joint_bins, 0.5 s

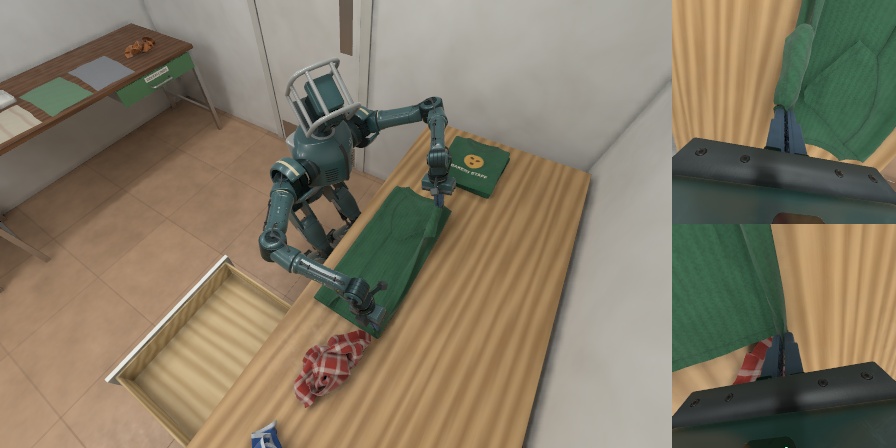R joints 105 54 -108 70 98 -66 -83, 615 -400 878, 36 5 -93, 92 13 37, 4. L joints 116 26 -100 87 99 -86 -22, 532 102 975, 27 3 -96, -95 -14 -27, 3. Torso joints 257. Base. Camera 742 -692 1902, -40 41 -82, 75 66 -4

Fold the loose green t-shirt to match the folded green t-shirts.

123 122 132 107 133 127 113 5 128 115 125 113 130 130 125 3 128 119 140 128
